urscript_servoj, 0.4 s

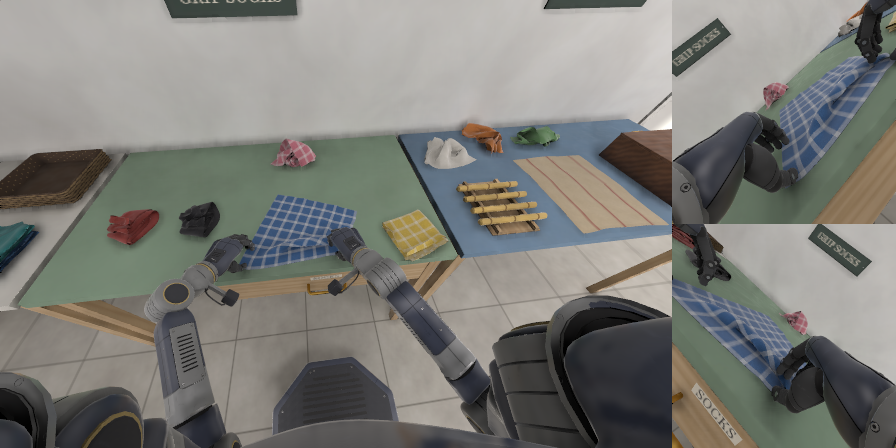R joints -78 -14 50 110 -1 -38 14, 466 -49 824, 41 17 -90, 83 35 44, 18, tips 15 28 124, 21 62 125, 4 61 125, -13 56 122, -27 58 109. L joints 5 -7 16 110 47 -58 -51, 465 215 827, 40 -16 -90, -84 34 -43, 38, tips 14 -20 124, 21 -72 125, 4 -73 125, -12 -73 121, -28 -75 110. Torso joints 554. Base. Camera 102 -7 1408, 61 -7 -79, -12 -99 0
servoj([-1.3645, -0.2504, 0.8711, 1.9153, -0.0256, -0.6638, 0.2411]) # right
rq_move(207) # right
set_thumb([0.015, 0.028, 0.124]) # right
set_index([0.021, 0.062, 0.125]) # right
set_middle([0.004, 0.061, 0.125]) # right
set_ring([-0.013, 0.056, 0.122]) # right
set_little([-0.027, 0.058, 0.109]) # right
servoj([0.0886, -0.1199, 0.2758, 1.9142, 0.8127, -1.0119, -0.8878]) # left
rq_move(154) # left
set_thumb([0.014, -0.020, 0.124]) # left
set_index([0.021, -0.072, 0.125]) # left
set_middle([0.004, -0.073, 0.125]) # left
set_ring([-0.012, -0.073, 0.121]) # left
set_little([-0.028, -0.075, 0.110]) # left
set_torso([0.554])
set_base([0.000, 0.000, 0.0000])

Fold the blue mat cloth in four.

servoj([-1.3651, -0.2499, 0.8726, 1.9148, -0.0234, -0.6637, 0.2389]) # right
rq_move(159) # right
set_thumb([0.015, 0.021, 0.124]) # right
set_index([0.021, 0.073, 0.125]) # right
set_middle([0.004, 0.072, 0.125]) # right
set_ring([-0.013, 0.069, 0.121]) # right
set_little([-0.027, 0.070, 0.109]) # right
servoj([0.0882, -0.1177, 0.2756, 1.9076, 0.8137, -1.0096, -0.8908]) # left
rq_move(147) # left
set_thumb([0.015, -0.017, 0.124]) # left
set_little([-0.027, -0.075, 0.110]) # left
set_base([-0.018, 0.009, 0.0002])
